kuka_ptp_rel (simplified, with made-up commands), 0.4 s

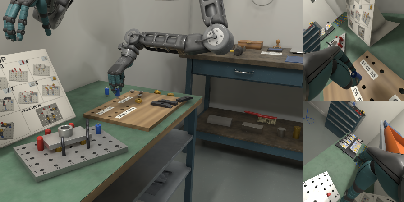R joints 47 7 -38 89 12 -93 37, 634 -48 371, 0 0 -100, 100 0 0, 96, tips 15 -12 123, 21 106 124, 4 106 125, -13 107 122. L joints 22 26 -97 119 -18 -86 83, 215 -26 102, 0 1 -100, -97 25 1, 7, tips 15 -30 124, 16 -60 125, 7 -45 64, -10 -42 57. Torso joints 553. Base. Camera 1303 565 471, -88 -35 -32, -38 93 1

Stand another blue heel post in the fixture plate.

R: PTP_REL {A1 -0.07, A2 0.02, A3 -0.03, A4 -0.02, A5 -0.03, A6 0.10, A7 0.01}
L: PTP_REL {A1 6.21, A2 3.93, A3 7.42, A4 -3.30, A5 9.78, A6 6.86, A7 -2.76}
L: GRIP(0.0)
L: SET_ring({ring_x -0.1, ring_y -1.6, ring_z -1.5})
SET_torso({t1 0.9})
